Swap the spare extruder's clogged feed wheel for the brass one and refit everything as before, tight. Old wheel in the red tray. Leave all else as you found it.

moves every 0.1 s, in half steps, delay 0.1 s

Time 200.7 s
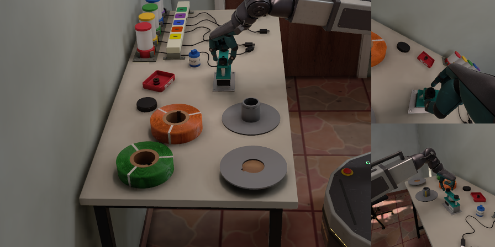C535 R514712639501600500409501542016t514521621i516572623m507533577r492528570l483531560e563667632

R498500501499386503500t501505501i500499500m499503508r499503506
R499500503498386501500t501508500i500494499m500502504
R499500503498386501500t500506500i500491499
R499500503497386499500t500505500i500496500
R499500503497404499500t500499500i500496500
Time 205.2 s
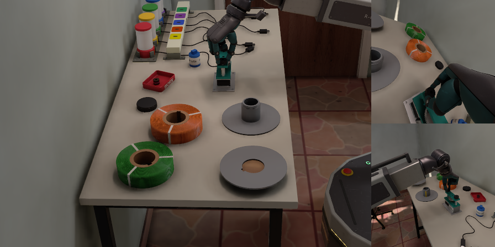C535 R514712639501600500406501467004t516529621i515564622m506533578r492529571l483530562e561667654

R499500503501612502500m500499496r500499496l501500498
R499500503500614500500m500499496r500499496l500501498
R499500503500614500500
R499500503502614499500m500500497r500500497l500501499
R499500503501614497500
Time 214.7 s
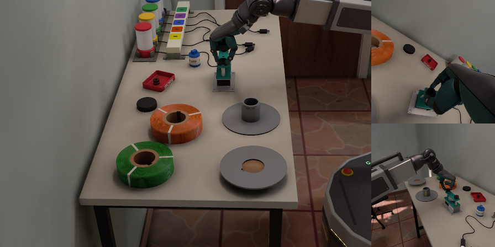C535 R514712639500600500409500541003t518530622i516564622m507532576r492529569l484531559e565668634

R500500504499516498500m500500496r500500496
R502500506499534498500
R502502506499560498500
R502502506500580500500i503480494m500500498r500500497l501500500
R500500504500592500500
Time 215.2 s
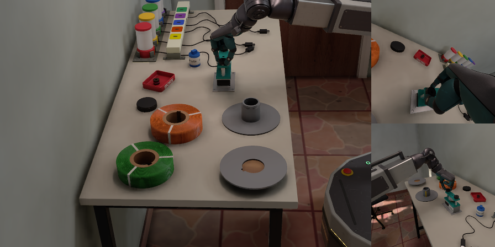C535 R515712639500600500425500566003t518531621i516566622m507532571r492528566l483531557e563667630

R501500504499596498500
R501500504499596498500
R501500502499592498500t499517494i501484496
R501500502499576498500t499507498i500494499r500500499
R503500501499552498500t500499500i501500500r500500501l500500501
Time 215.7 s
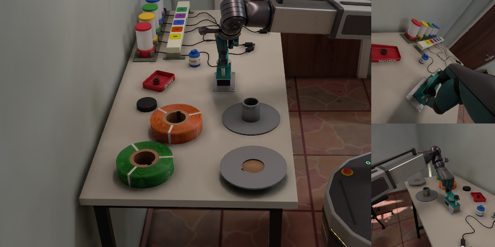C535 R514712639499600500498500600003t518531621i516566623m507532570r492528565l484531556e545666618

R503500501501514497500i501500500r499500500l500500501
R503500501501476497500i500501500r500500499l501500500
R501500502499436498500t499500500r500500499l500500499
R501500504497404499500t499498500i499502500
R500502504500388500500t498493500i499506500m500500503r500500503l500500502
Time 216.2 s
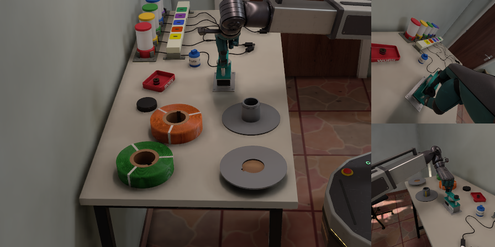C535 R515712639500600500483500599006t519529622i516568623m507532570r492528565l483531556e545666617

R499500503501386502500t497490500i499508500m500502510l500500505
R499500503501386502500t496492500i499505500m500501508r500502509l499500510
R499498503499384503500t498497500m500500508l499500506
R499500503499382503500t499500500i500499500m499503508r500501505l499501508
R499498503499384503500t500501500r499502504l500502506
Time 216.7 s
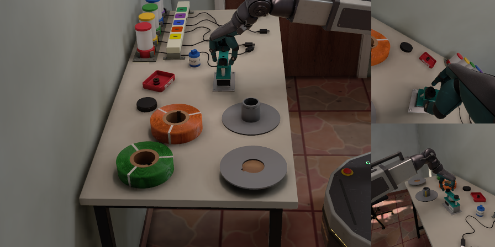C535 R515712639501600500407501537020t515520622i515575623m507533580r492530574l482531564e564667633

R497498503499384503500i500499500m499503505l500501505
R495498504499384503500t500501500l500501503
R495498504499386503500t500505500i500497500
R497498503498388501500t500508500i500493500
R497498503498412501500t500510500i500491500
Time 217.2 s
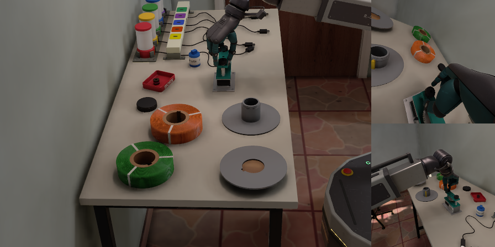C535 R514712639501600501420501440017t515523622i515573623m506536586r491532578l482532570e560667655

R496498501498440501500t500501500i500496500
R498500501498468501500t501508498i501492499m500499499r500499498l501500499
Rt501516494i502484496m501498496r500499496l501499496
Rl502499496
Rt500517494i502483496m501498496r500499496l502499496
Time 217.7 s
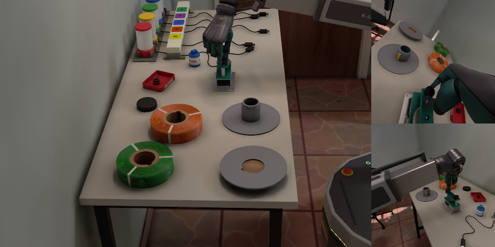C535 R514712640500600500448500414006t516530621i515566623m506535584r491531576l482532567e550667663

R498498501500502500500t501517495i503483496m500498496r500499496l502500496
R500498500500512500500m500498496r500499496l501499496
R500498500500526500500m500499496r500499496l501499496
R500500500500542500500t501511497i501490498m500499496r500499496l500499496
R500500500500554500500t502512496i501488497m500499496r500499496
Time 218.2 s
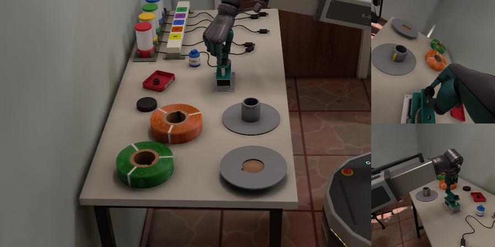C535 R514712640500600500438501422004t514530622i516565623m507533578r491530571l484530561e552667662

R500500500500560500500t503514495i501487497m500499496r500499496
R498500501500560500500t504516495i502485497m500499496r500500496l500501499
R498500501501560502500t504518494i502483496m500500497r500500496l500501499
R500500500501560502500t505521492i503481495m500500497r500500496
R500500500500560500500t505524491i503479494m500501498
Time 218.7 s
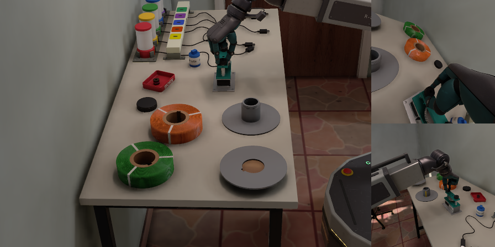C535 R514712640501600500406501465004t514529622i515565623m507531572r492529566l483531557e562667654

R500500500500560500500m500501498r500500497
R500500500500560500500
R498500501500562500500
R497500499500562500500
R498500501502560499500
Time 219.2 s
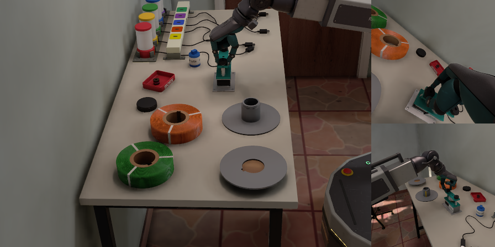C535 R515712639500600499402501519004t513530622i515564623m507533570r492529564l483531557e567668642

R498500501502560499500t508524491
R500500500502562499500
R500500500500562500500t509522492i503482495l501500500
R498500501500560500500t510523491i503479494
R498500501500546500500
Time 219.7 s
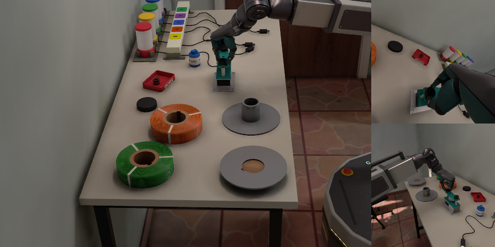C535 R515712639500600499426500567003t510530621i516564623m507533570r492529564l483531556e563667629

R501500502500478500500t512523491
R501500502
hold
hold
hold
Rt505512496i502489498r500500499
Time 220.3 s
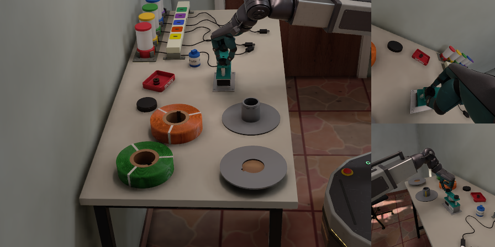C535 R515712639499600499423500563005t513529622i516565623m507533570r492528564l483531556e563668629

R498500501500500500500t500499500i500499500r500500501
Ri500501500r499500500
Rr500500499
R498500501499502498500t501500500r500500499
R499496503t501501500
R499488503t502497500i500503500
R501476502500498500500t502493500i500508500m500500503r500500503l499500504
R503452501500488500500t502490500i500511500m500501510r500501506l499500506
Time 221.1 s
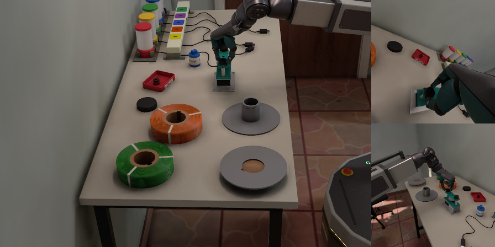C535 R515711639500600499423501564008t513527622i515567623m507533570r492528565l483531556e562666629

R507432502500476500500t501489500i500511500m500501507l500501510
R518422504500468500500t501491500i500509500m500500507r499503506l500500505
R529420504502464499500t500494500m499503508r499502505l500500506
R540428504502464499500m499503508l500500505
R546440504500466500500m500501503r500501503
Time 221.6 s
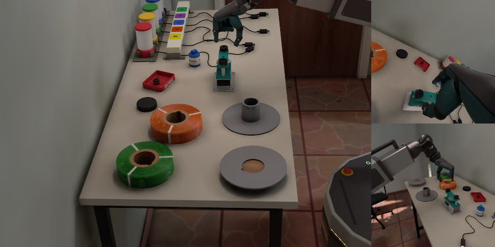C535 R519694639500600500411500546029t515514622i515582623m507534582r491531574l482531565e568652634

R540460504500476500500m500501502r500500502
R527478503500486500500l500501502
R511492502r500500501
R503500503499498498500
Rl500501501
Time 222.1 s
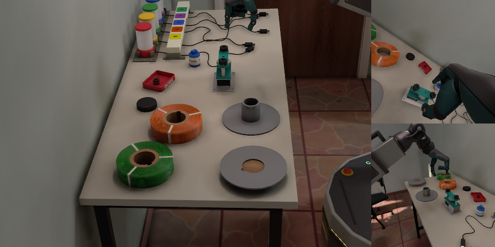C535 R527684640500600500404500528032t515513622i515583623m506536586r491531578l482531570e577645638

hold
R496500501
hold
R496500501
R496500501
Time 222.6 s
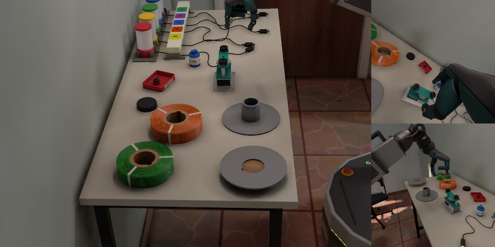C535 R527684640500600500404500528032t515512622i515583623m506536586r491532578l481532570e577645639

hold
hold
hold
hold
hold
